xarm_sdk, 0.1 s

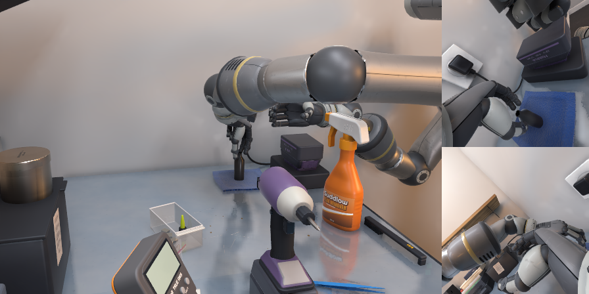R 581 273 203, -9 100 3, 99 9 8, 51, tips 13 4 104, 17 68 105, 3 67 105, -10 68 102, -23 70 92. L 720 236 77, 8 -3 -100, -5 100 -3, 28, tips 13 -19 104, 20 -60 105, 6 -60 105, -8 -34 53, -18 -33 47. Camera 229 1131 413, 50 -81 -30, -85 -52 0
right.set_servo_cartesian([581.2, 272.9, 203.4, 69.2, -84.8, -154.2])
right.set_gripper_position(542)
right.move_thumb(12.9, 3.5, 104.1)
right.move_index(17.4, 67.6, 105.5)
right.move_middle(3.3, 67.4, 105.2)
right.move_ring(-10.5, 67.8, 102.1)
right.move_little(-22.8, 69.5, 92.1)
left.set_servo_cartesian([719.9, 235.7, 77.5, -178.0, 4.3, -176.8])
left.set_gripper_position(299)
left.move_thumb(12.6, -18.9, 104.2)
left.move_index(20.1, -59.8, 105.4)
left.move_middle(5.7, -60.0, 105.2)
left.move_ring(-8.0, -33.7, 52.6)
left.move_little(-18.3, -33.1, 47.2)

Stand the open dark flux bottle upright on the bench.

right.set_servo_cartesian([581.2, 273.0, 203.4, 69.2, -84.8, -154.2])
right.move_thumb(12.9, 3.6, 104.2)
right.move_index(17.4, 67.1, 104.9)
right.move_middle(3.3, 67.5, 105.1)
right.move_ring(-10.4, 67.2, 102.1)
right.move_little(-22.5, 68.6, 91.9)
left.set_servo_cartesian([719.9, 235.7, 86.0, -178.0, 4.3, -176.8])
left.set_gripper_position(297)
left.move_thumb(12.6, -18.3, 104.1)
left.move_middle(5.7, -59.6, 105.2)
left.move_ring(-8.0, -33.7, 54.8)
left.move_little(-17.3, -32.7, 49.1)
